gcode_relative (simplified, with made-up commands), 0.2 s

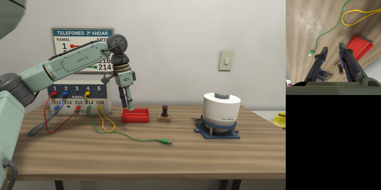R 726 -108 132, 9 -14 -99, 86 51 1, 34. Base. Camera 134 -243 362, 95 12 -29, 13 -99 1

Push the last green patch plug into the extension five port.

G91 G1 X-10.7 Y-26.1 Z-8.8 A0.0 B0.0 C-8.2 S33.9
